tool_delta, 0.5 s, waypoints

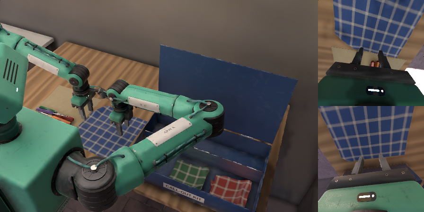R -146 970 875, 1 100 0, 42 -1 91, 46. L -317 971 969, 1 100 0, -42 0 -91, 46. Base. Camera 1041, 0 69 72, 100 -1 0

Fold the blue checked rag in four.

R500500557500500500500 L500500556500500500500 B500500500
